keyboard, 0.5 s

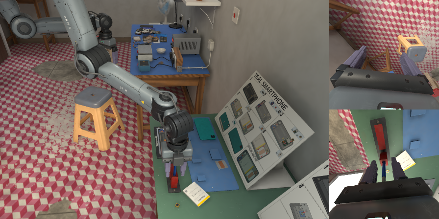R 53 643 542, 0 100 0, 99 0 12, 40. L -298 550 1248, 0 100 0, -83 0 55, 94. Base. Camera 721, 2 58 82, 100 -3 0

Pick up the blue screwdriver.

R> f1 x40
